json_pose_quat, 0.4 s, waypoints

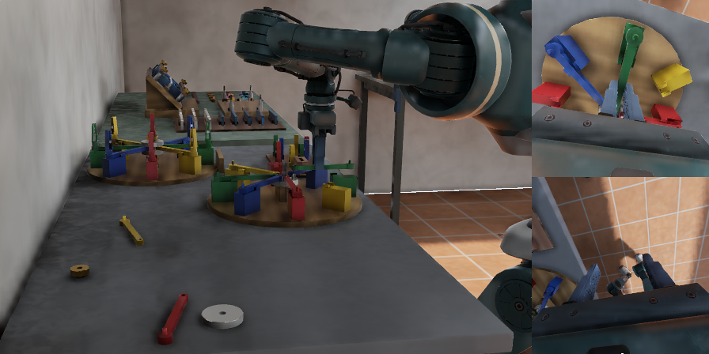R 499 -235 178, 1 0 -100, -46 -89 0, 69. L 459 115 89, 1 0 -100, -88 47 0, 11. Base. Camera -636 1100 427, 77 -59 -24, -61 -79 0
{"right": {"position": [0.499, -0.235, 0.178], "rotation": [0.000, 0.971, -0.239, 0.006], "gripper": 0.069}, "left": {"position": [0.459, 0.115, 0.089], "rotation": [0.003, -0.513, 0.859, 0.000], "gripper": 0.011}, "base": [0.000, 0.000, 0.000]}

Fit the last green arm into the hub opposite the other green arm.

{"left": {"position": [0.459, 0.115, 0.085], "rotation": [0.003, -0.513, 0.858, 0.001], "gripper": 0.000}}
